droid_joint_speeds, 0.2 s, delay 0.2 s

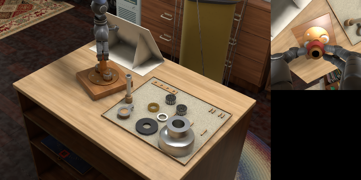R joints 102 67 -118 112 -74 -2 114, 631 -489 174, -1 -1 -100, 94 34 -1, 47, tips 0 -37 163, 15 33 162, -15 33 161. Torso joints 838. Base. Camera 2101 -10 1175, -77 -16 -62, -21 98 0

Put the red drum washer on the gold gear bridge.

[-0.18, -0.07, -0.09, -0.11, 0.24, -0.11, -0.05, 0.79, 0.000, 0.000, 0.000, 0.000, 0.000, 0.000, 0.000, 0.000, 0.000, 0.003, 0.000, 0.000, 0.00]
